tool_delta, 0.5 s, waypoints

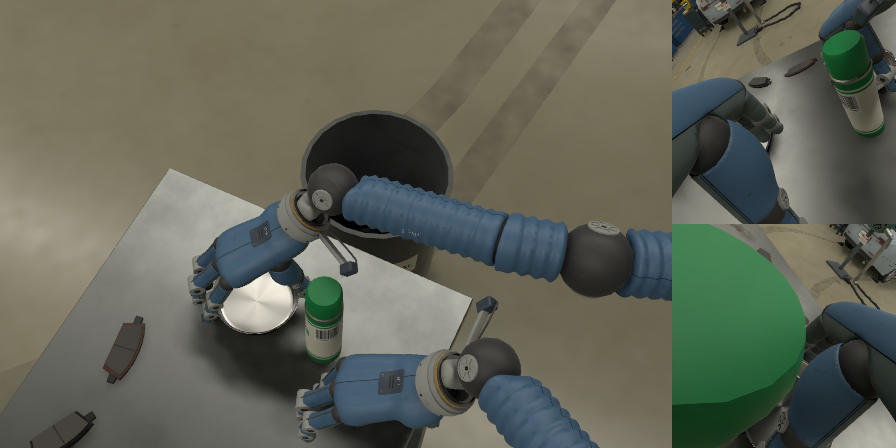R -117 1612 784, 0 100 0, -98 0 -21, 154, tips 32 -20 196, 38 165 199, 6 164 200, -24 158 194. L 78 1488 532, 0 100 0, 99 0 -12, 154, tips 26 17 196, 37 -167 199, 7 -168 200, -22 -169 194. Camera 2553, 1 86 50, 100 -2 0

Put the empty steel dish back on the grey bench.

R495478410499500500500t495487493i499515492m501517492r501523492 L500500499
